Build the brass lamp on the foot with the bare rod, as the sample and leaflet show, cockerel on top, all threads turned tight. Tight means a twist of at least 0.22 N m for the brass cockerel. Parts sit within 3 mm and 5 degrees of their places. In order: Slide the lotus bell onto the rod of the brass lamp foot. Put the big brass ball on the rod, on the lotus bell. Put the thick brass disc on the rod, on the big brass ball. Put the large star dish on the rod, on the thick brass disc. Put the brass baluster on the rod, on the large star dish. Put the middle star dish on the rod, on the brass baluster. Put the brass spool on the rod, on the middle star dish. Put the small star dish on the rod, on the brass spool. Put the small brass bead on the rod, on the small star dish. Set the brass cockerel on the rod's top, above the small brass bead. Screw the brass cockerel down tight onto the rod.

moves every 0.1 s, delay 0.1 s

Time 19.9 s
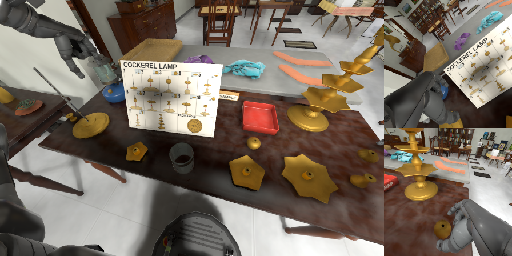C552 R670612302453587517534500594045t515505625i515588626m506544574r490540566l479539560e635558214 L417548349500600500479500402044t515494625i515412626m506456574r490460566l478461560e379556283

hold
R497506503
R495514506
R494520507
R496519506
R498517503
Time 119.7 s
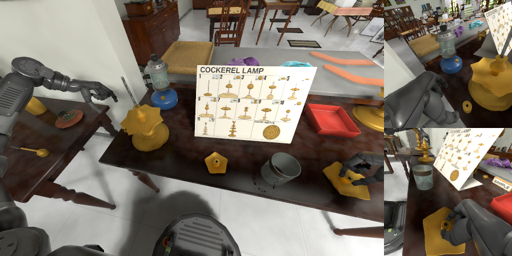C551 R632621284460587469438500579009t515530624i515564626m506544572r490540565l479540558e635561215 L404591355535591479448500415043t515493624i515413625m506457574r490459566l478461560e373566271

Rt502520494i503479493m500500497r500500497
R499494500m500500497r500500497l501501498
R497486501500501500500m500500497l500500498
R492477505501503500500t502520493m500500497r500500497l500500498
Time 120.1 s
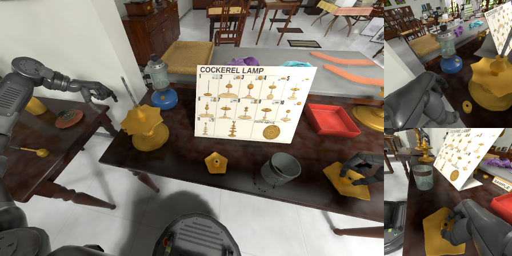C551 R631620284461586469438500579008t515530625i515563626m506544569r490540561l479540555e635561215 L404591355535591479448500415043t515493624i515413625m506457574r490459566l478461560e373566271

R484471511501505500500
R475467518500508500500m500500497r500501497l500501498
R467465525500510500500
R462464527500511500500t503520493m500500497r500501498l500501498
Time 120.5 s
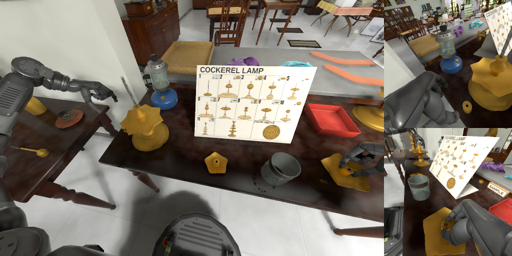C551 R624609289458587472445500584008t515530624i515563626m506544565r490541558l479540553e635558212 L404591355535591479448500415043t515493624i515413625m506457574r490459566l478461560e373566271

R460465527500512500500
R459466526500512500500
R459466526501513501500m500501499r500501499l500501499e500494504
R459466526501513501500e500492508
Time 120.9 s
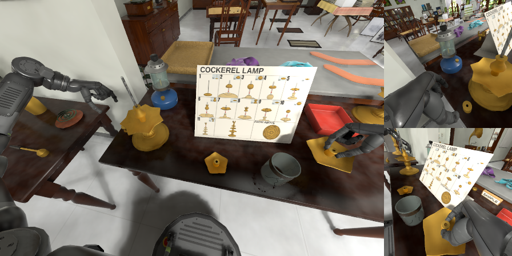C551 R609597300455587479459501591008t515530624i515563626m506544563r490541557l478541552e636557212 L404591355535591479448500415043t515493624i515413625m506457574r490459566l478461560e373566271

R458466525500514501500
R457467525500513500500r499501499
R458467524500513500500
R458467523501513500500
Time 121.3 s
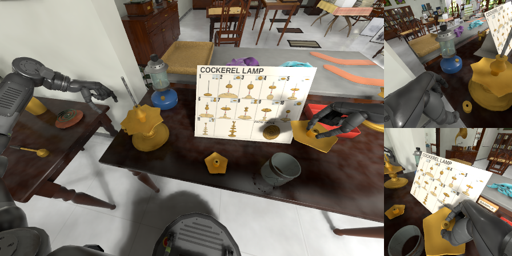C551 R592584311452587487475500597009t515530624i515563626m507545562r490542556l478542551e635554216 L404592355535591479448500415043t515493624i515413625m506457574r490459566l478461560e373566271

R458466523500513500500
R457466524500512501500
R457467524500512501500e491485537
R457468524501511500500e489482537
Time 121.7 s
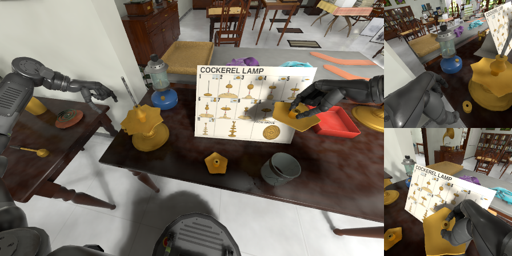C551 R576572321450587495492500600009t515530624i515563626m507545562r489542556l478542551e634551227 L404591355535591479448500415043t515493624i515413625m506457574r490459566l478461560e373566271

R458469524501510500500e485479540
R457469525500509500500e481479543
R457470527500508500500e477478544
R457471527500508500500e474477542
